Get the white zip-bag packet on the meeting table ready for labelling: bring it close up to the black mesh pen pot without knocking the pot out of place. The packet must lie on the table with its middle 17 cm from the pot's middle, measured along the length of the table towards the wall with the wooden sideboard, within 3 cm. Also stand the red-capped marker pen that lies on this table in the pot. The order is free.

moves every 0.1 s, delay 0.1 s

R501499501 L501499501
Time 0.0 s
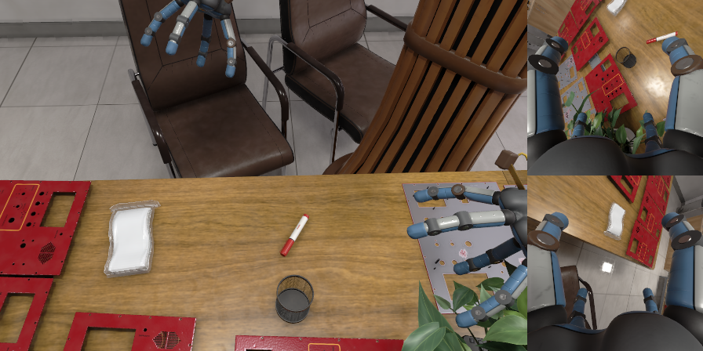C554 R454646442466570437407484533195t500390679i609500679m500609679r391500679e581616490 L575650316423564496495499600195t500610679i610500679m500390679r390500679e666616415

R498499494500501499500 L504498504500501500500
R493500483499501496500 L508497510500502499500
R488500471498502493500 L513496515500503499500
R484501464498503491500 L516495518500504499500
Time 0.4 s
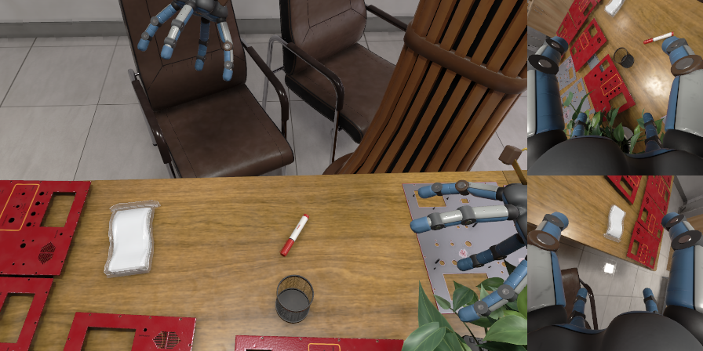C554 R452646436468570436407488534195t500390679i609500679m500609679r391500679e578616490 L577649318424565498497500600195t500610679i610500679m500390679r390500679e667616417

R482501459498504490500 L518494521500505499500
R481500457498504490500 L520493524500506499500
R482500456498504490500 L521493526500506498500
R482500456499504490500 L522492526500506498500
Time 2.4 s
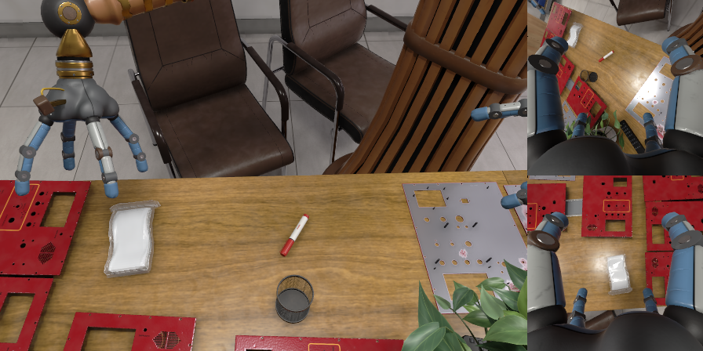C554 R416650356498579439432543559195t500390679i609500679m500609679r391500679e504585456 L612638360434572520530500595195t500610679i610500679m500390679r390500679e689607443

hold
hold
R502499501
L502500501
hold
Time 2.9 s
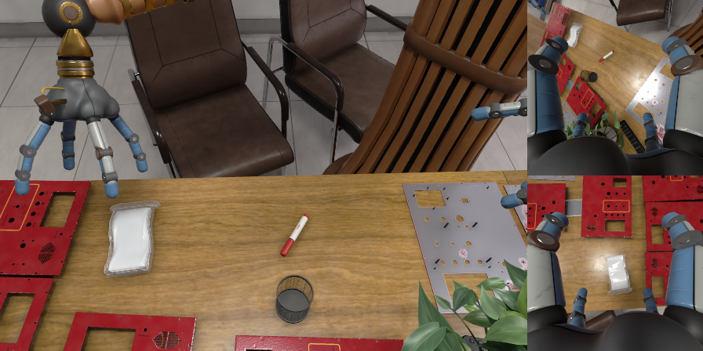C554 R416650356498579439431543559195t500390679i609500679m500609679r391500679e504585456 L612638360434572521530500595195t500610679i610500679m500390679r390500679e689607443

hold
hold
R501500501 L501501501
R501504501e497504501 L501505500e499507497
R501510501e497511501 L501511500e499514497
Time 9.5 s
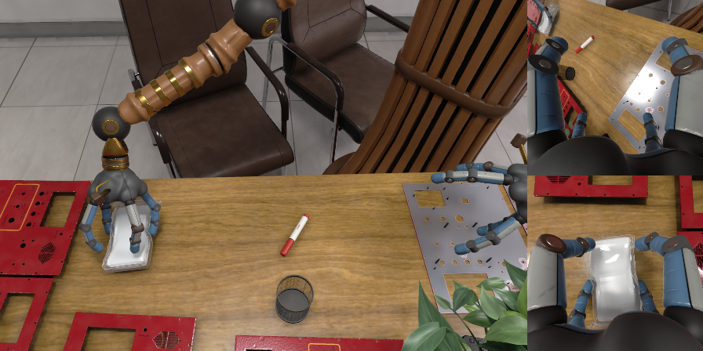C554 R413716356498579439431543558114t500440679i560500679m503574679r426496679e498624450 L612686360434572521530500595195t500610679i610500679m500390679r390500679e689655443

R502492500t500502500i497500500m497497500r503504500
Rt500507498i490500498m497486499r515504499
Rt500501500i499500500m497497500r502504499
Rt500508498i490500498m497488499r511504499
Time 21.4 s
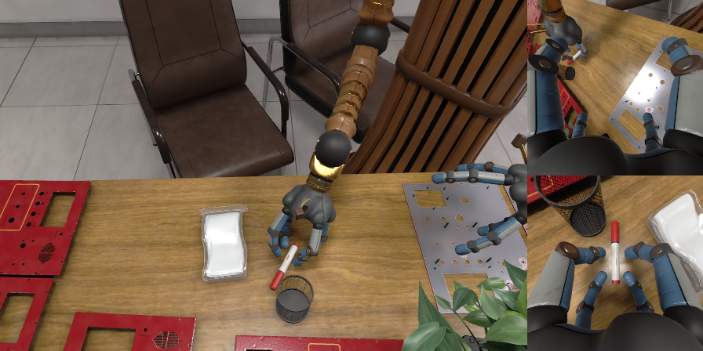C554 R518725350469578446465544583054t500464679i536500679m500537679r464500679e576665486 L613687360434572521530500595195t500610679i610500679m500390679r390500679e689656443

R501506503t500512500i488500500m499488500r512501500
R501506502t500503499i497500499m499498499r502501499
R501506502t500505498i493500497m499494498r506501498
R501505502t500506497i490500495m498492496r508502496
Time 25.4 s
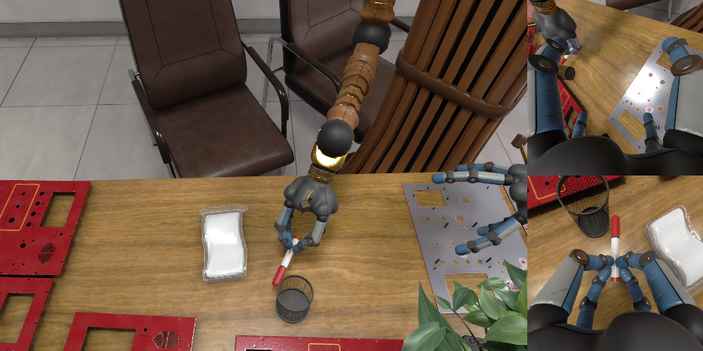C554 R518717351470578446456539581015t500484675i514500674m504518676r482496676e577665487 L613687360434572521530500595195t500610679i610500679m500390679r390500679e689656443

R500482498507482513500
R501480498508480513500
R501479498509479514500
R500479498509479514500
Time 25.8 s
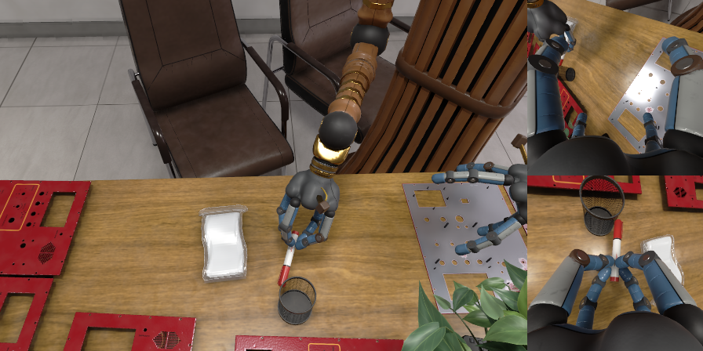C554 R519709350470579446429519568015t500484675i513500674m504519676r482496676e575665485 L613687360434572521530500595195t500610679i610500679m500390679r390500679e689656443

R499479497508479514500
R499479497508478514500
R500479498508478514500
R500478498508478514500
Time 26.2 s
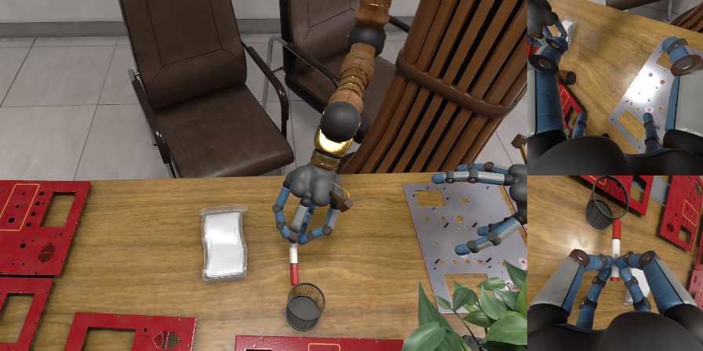C554 R518700348470579447409494541015t500484675i513500674m504519676r482496676e572665483 L613687360434572521530500595195t500610679i610500679m500390679r390500679e689656443

R500478497509478514500
R500479496509478514500
R500479495508478514500
R500480495508479514500
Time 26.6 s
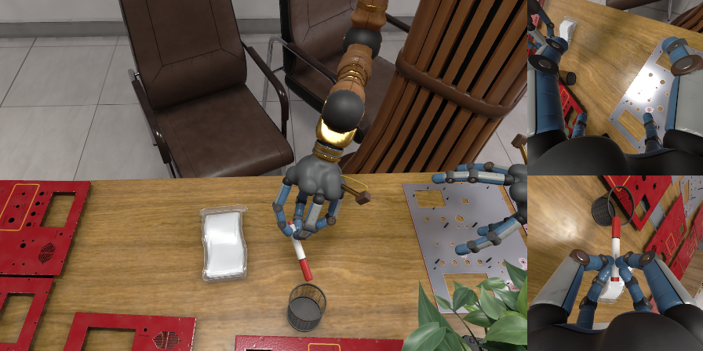C554 R518691347471580448405470507015t500484675i513500674m504519676r482496676e569664479 L613687360434572521530500595195t500610679i610500679m500390679r390500679e689656443

R500481494508479514500
R499480492508478514500
R500481491508478514500
R500482489508478514500
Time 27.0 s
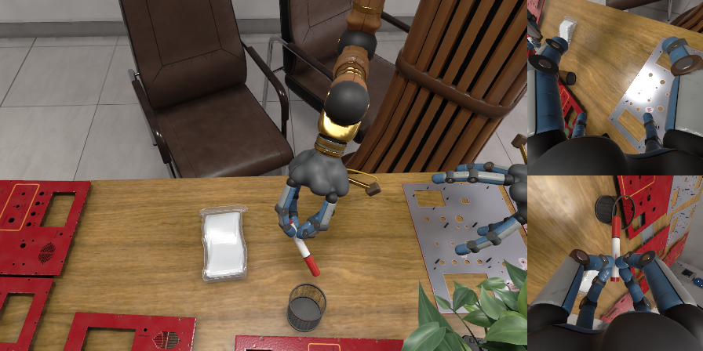C554 R518682343471581448417452472015t500484675i513500674m504519676r482496676e564663474 L613687360434572521530500595195t500610679i610500679m500390679r390500679e689656443

R500483488509478513500
R499485486508478513500
R499487484508478513500
R499489483508478514500
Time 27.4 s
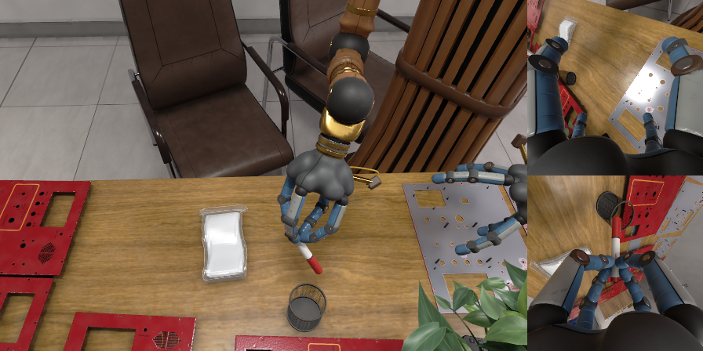C554 R518676337472581449443443441015t500484675i513500674m504519676r482496676e557661467 L613687360434572521530500595195t500610679i610500679m500390679r390500679e689656443

R500491482508477513500
R500494482508477513500e479490483
R499496481507478513500
R498498481507478513500
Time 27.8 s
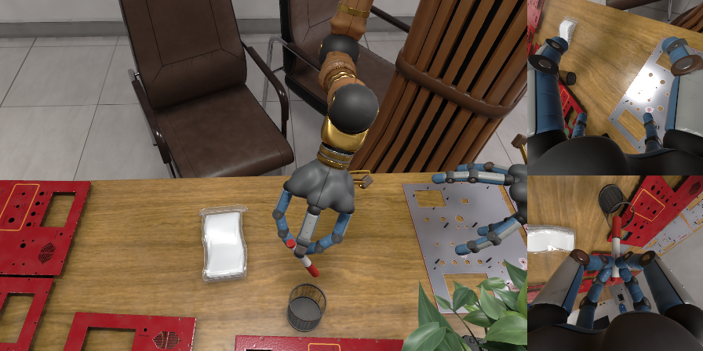C554 R517673329472582450480444419015t500484675i513500674m504519676r482496676e549657459 L613687360434572521530500595195t500610679i610500679m500390679r390500679e689655443

R499499482507479512500
R500499484506481511500
R500500486505483510500
R500500488505485508500
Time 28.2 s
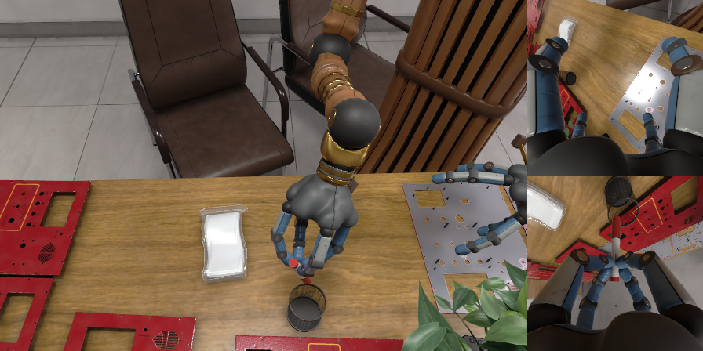C554 R517673320473583451515453413015t500484675i513500674m504519676r482496676e542653452 L613687360434572521530500595195t500610679i610500679m500390679r390500679e689655443

R499500491504488507500
R500500493503490505500
hold
R500498500500498501500
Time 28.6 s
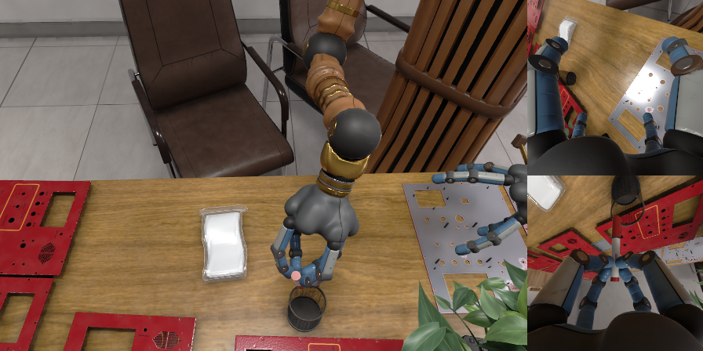C554 R516674316473583451534461414015t500484675i513500674m504519676r482496676e538650449 L613687360434572521530500595195t500610679i610500679m500390679r390500679e689655443

hold
hold
hold
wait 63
R509503498499497502500
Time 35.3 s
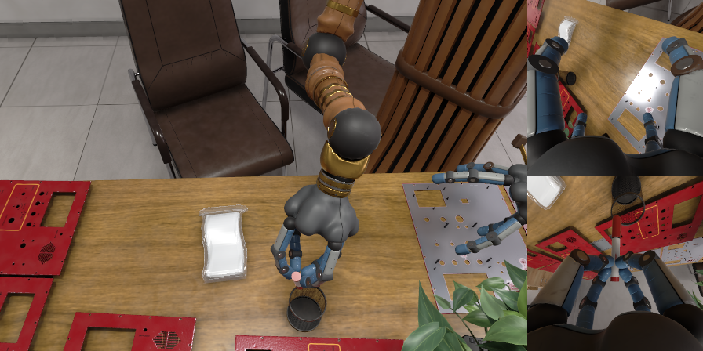C554 R516674316473583451535461415015t500484675i513500674m504519676r482496676e537650448 L613687360434572521530500595195t500610679i610500679m500390679r390500679e689655443

R519509494499494504500
R523518493499491507500
R521526493499490508500
R513535497499490507500
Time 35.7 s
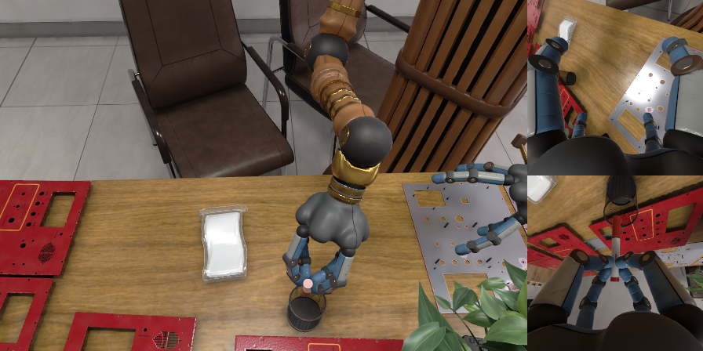C554 R523678313473581448544463418015t500484675i513500674m504519676r482496676e540651449 L613687360434572521530500595195t500610679i610500679m500390679r390500679e689655443

R503539501498492506500
R497537504498495504500
R493530505
R488519507
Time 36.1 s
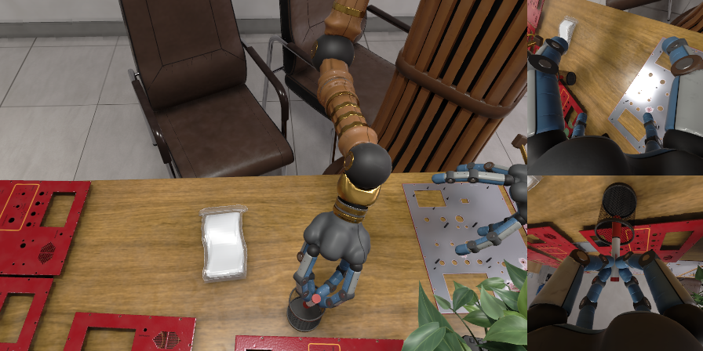C554 R525694312472578444556466424015t500484675i513500674m504519676r482496676e544654454 L613687360434572521530500595195t500610679i610500679m500390679r390500679e689655443

R485508508
R486502509
R488500507
R490499506
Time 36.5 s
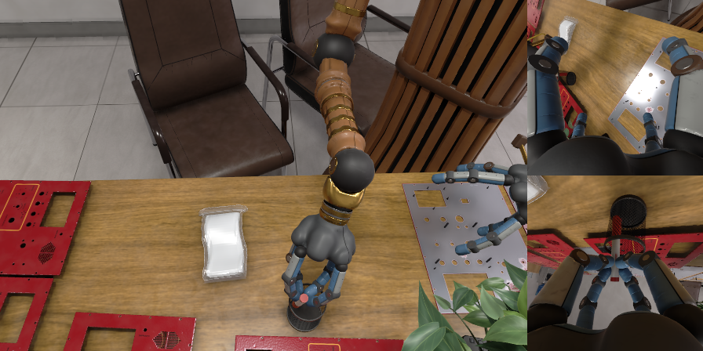C554 R520699315472578444556466425015t500484675i513500674m504519676r482496676e545656458 L613687360434572521530500595195t500610679i610500679m500390679r390500679e689655443

R490499506
R490499506
R491499505
R493499505
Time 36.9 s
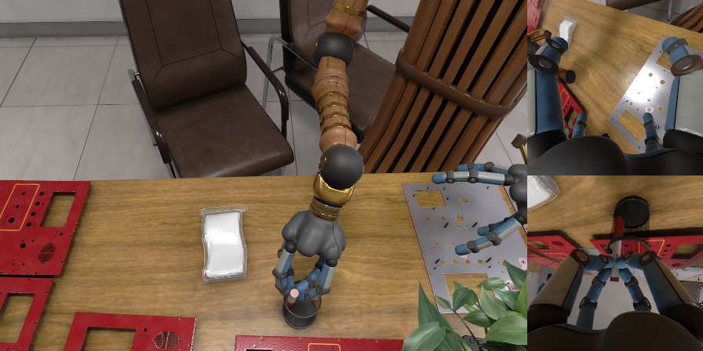C554 R516699317472578444556466425015t500484675i513500674m504519676r482495676e545656460 L613687360434572521530500595195t500610679i610500679m500390679r390500679e689655443

R494499504e494500501
R495499504e494499500
R496499503e497499499
R500500500501502498500
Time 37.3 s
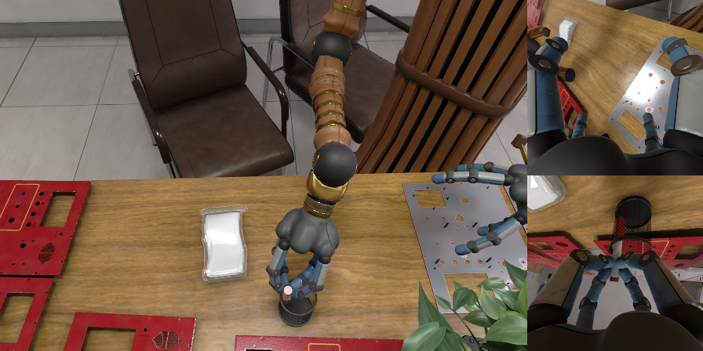C554 R513699318472578444556466425015t500484675i513500674m504519676r482495676e544657461 L613687360434572521530500595195t500610679i610500679m500390679r390500679e689656443

R503502498501504496500
R506503495501506494500
R507504494502508493500
R506504495502507494500
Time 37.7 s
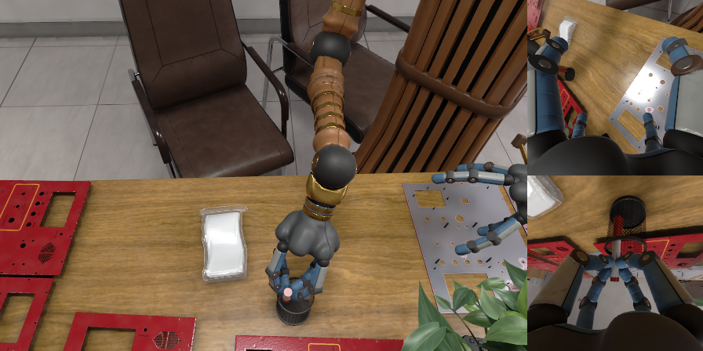C554 R514700317473580446550464421015t500484675i513500674m504519676r482495676e543655458 L613687360434572521530500595195t500610679i610500679m500390679r390500679e689655443

R505502497501505495500
R503501499501503497500
hold
hold
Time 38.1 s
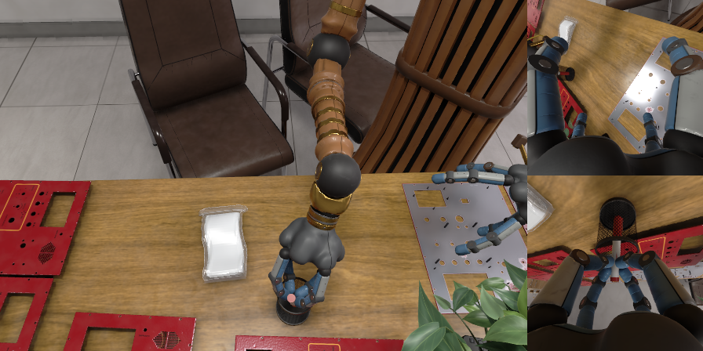C554 R516702315475583450541462417015t500484675i513500674m504519676r482495676e541653454 L613687360434572521530500595195t500610679i610500679m500390679r390500679e689655443

hold
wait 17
Rr506504497
R500501502t500498501i502500501m496496498r504504498
R500503502t500493502i508500503m496502500r497504500
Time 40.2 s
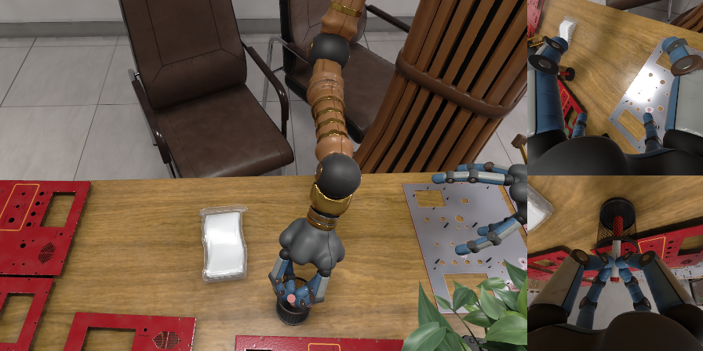C554 R516702315475583450541463417015t500484675i513500674m504519676r482495676e541653454 L613687360434572521530500595195t500610679i610500679m500390679r390500679e689655443

R500501501t500488503i514500504m496509502r490504502
Rt500489503i514500505m497510503r489504503
R500497501t500493502i509500503m498509503r490503503
R500495502m500504501r495501501
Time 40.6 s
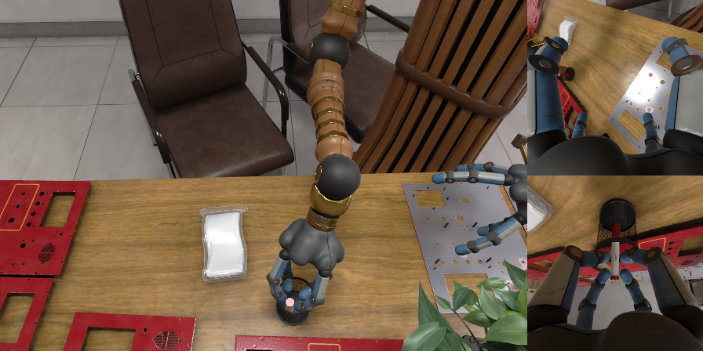C554 R516703315475583450541463417036t500472678i527500678m500528678r473499678e541653454 L613687360434572521530500595195t500610679i610500679m500390679r390500679e689655443

R501490504r499500500
R502483506i501500500
R502474510
R501466514
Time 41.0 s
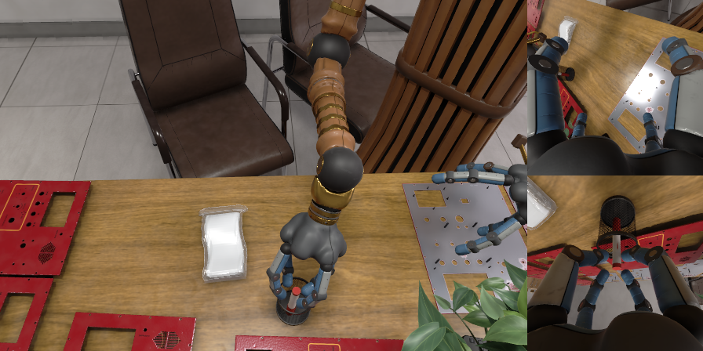C554 R516697317475583450541462417040t500470679i529500679m500530679r470500679e541654454 L613687360434572521530500595195t500610679i610500679m500390679r390500679e689655443

R498461519
R493458523
R490462525
R489468524
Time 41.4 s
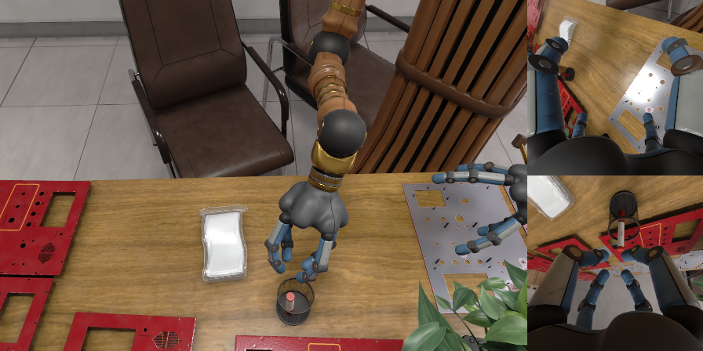C554 R515680325475583450541462417040t500470679i530500679m500530679r470500679e542655458 L613687360434572521530500595195t500610679i610500679m500390679r390500679e689655443

R490475520
R491481515
R495490509
hold
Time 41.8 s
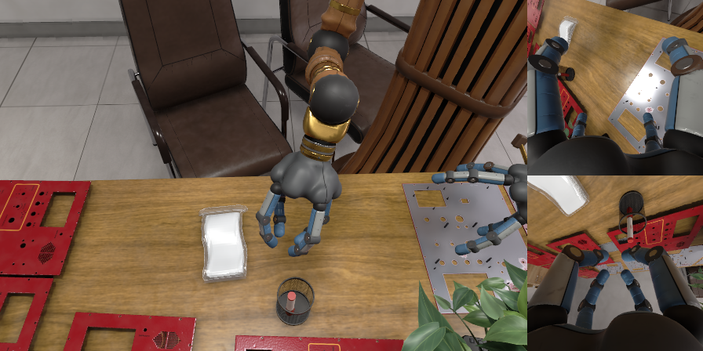C554 R511671333475583450541462417040t500470679i530500679m500530679r470500679e542656461 L613687360434572521530500595195t500610679i610500679m500390679r390500679e689655443

R500499501
hold
hold
hold
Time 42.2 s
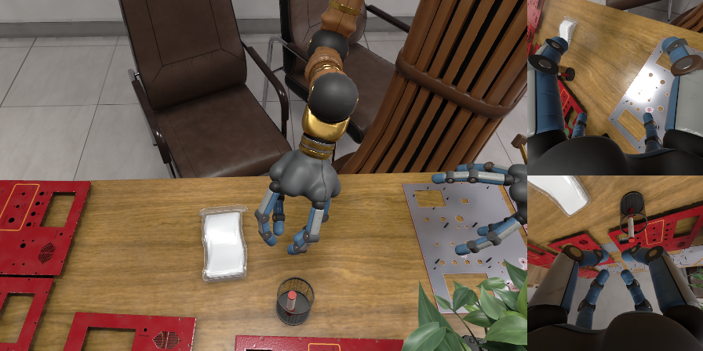C554 R511671333475583450541462417040t500470679i530500679m500530679r470500679e542656461 L613687360434572521530500595195t500610679i610500679m500390679r390500679e689655443

hold
hold
hold
hold
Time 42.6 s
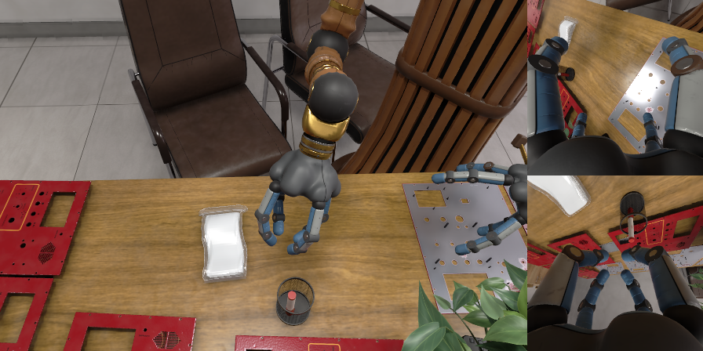C554 R511671333475583450541463417040t500470679i530500679m500530679r470500679e542656461 L613687360434572521530500595195t500610679i610500679m500390679r390500679e689655443

hold
hold
hold
hold
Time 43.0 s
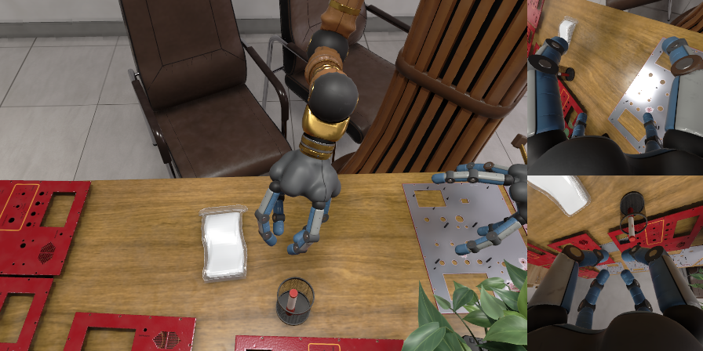C554 R511671333475583450541463417040t500470679i530500679m500530679r470500679e542656461 L613687360434572521530500595195t500610679i610500679m500390679r390500679e689655443

hold
hold
hold
hold
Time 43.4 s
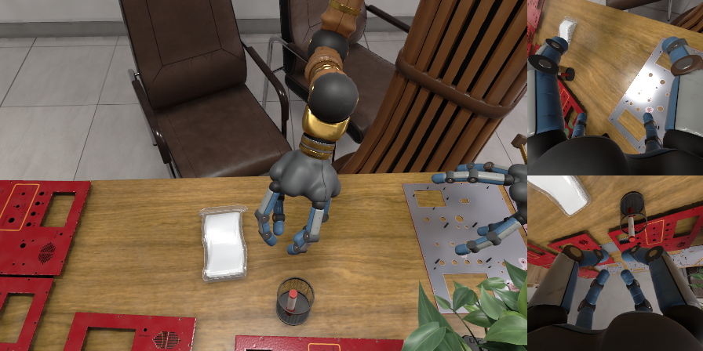C554 R511671333475583450541463417040t500470679i530500679m500530679r470500679e542656461 L613687360434572521530500595195t500610679i610500679m500390679r390500679e689655443

done
